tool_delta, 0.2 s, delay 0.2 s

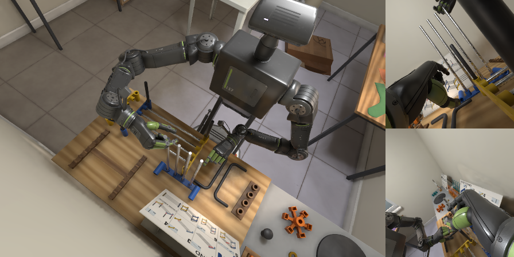R 3 603 278, 91 38 18, 20 0 -98, 7, tips 15 31 124, 15 63 125, 7 43 74, -10 40 66, -22 39 59. L 177 915 294, -53 64 -56, 44 77 47, 50, tips 15 -3 124, 15 -91 125, 7 -44 74, -10 -41 66, -21 -39 59. Base. Camera 1037, 10 89 45, 99 -11 0

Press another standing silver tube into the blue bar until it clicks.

R488510515500500500501t500500500i500500500m500500500r500500500l500500500 L500500501500500500499t501500500i501500500m500500500r500500500l501499500 B500500500
